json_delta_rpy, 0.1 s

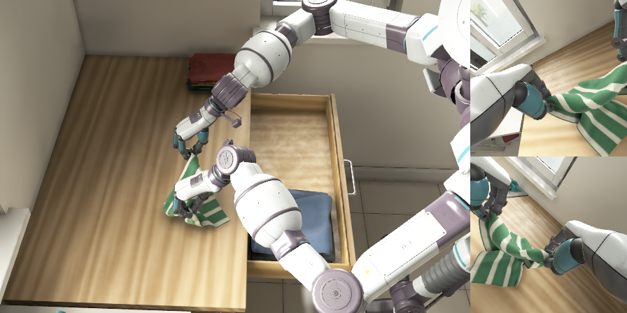R 799 -167 288, 6 1 -100, 97 23 6, 0, tips 22 53 151, 33 68 154, 5 64 152. L 793 37 267, 6 0 -100, -98 -19 -6, 0, tips 21 -50 151, 28 -69 154, 6 -65 152. Base. Camera 682 1061 1618, -1 -67 -74, -100 1 1

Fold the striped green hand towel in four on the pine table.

{"right": {"position": {"x": 1.1, "y": 0.0, "z": 11.7}, "rotation": {"roll": 0.0, "pitch": -0.5, "yaw": 0.1}}, "left": {"position": {"x": 1.1, "y": -0.4, "z": 11.6}, "rotation": {"roll": 0.3, "pitch": -0.6, "yaw": -0.6}}}
